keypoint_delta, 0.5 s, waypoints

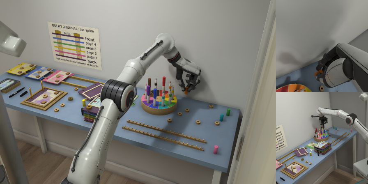R 246 712 1219, 2 100 -1, 98 -2 19, 4, tips 22 53 177, 34 80 178, 9 77 178, -14 57 83, -30 57 75. Base. Camera 811, 0 52 86, 100 0 0

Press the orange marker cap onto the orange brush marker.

R421425518510501498500500503t500512496i499494498m499493497r500503496l500501497 B500500500
